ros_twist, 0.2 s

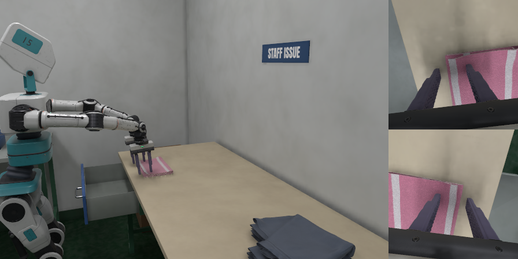R 618 -82 827, 9 0 -100, -100 0 -9, 55. L 619 125 827, 9 0 -100, 100 1 9, 55. Base. Camera 306 -1814 1441, 33 92 -21, 94 -34 -2

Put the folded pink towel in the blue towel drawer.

right_twist: {linear: {x: 0.001, y: -0.001, z: -0.030}, angular: {x: 0.00, y: 0.00, z: 0.00}}
right_gripper: {position: 0.055}
left_twist: {linear: {x: 0.000, y: 0.000, z: -0.031}, angular: {x: 0.00, y: 0.00, z: 0.00}}
left_gripper: {position: 0.055}
cmd_vel: {linear: {x: 0.000, y: 0.000}, angular: {z: 0.00}}
